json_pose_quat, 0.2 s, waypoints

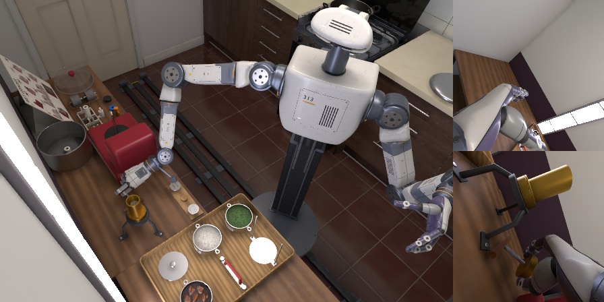R 472 -640 61, 26 -60 -76, 92 -9 39, 45, tips 16 15 124, 24 68 125, 6 81 126, -10 43 56, -22 42 51. L 465 306 461, 45 -88 -13, -86 -47 21, 96, tips 15 12 123, 21 -106 124, 4 -106 125, -13 -107 122, -28 -104 102. Base. Camera 1044 -8 1270, -60 -21 -77, -37 93 4
{"right": {"position": [0.472, -0.640, 0.061], "rotation": [0.336, 0.734, 0.583, -0.090], "gripper": 0.045, "thumb": [0.016, 0.015, 0.124], "index": [0.024, 0.068, 0.125], "middle": [0.006, 0.081, 0.126], "ring": [-0.010, 0.043, 0.056], "little": [-0.022, 0.042, 0.051]}, "left": {"position": [0.465, 0.306, 0.461], "rotation": [0.402, 0.678, -0.322, 0.524], "gripper": 0.096, "thumb": [0.015, 0.012, 0.123], "index": [0.021, -0.106, 0.124], "middle": [0.004, -0.106, 0.125], "ring": [-0.013, -0.107, 0.122], "little": [-0.028, -0.104, 0.102]}, "base": [0.000, 0.000, 0.000]}

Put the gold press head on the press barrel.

{"right": {"position": [0.462, -0.638, 0.110], "rotation": [0.363, 0.795, 0.486, 0.027], "gripper": 0.030, "thumb": [0.015, 0.040, 0.119], "index": [0.023, 0.068, 0.125], "middle": [0.006, 0.063, 0.121], "little": [-0.021, 0.042, 0.051]}, "left": {"position": [0.464, 0.307, 0.461], "rotation": [0.402, 0.678, -0.322, 0.525]}}
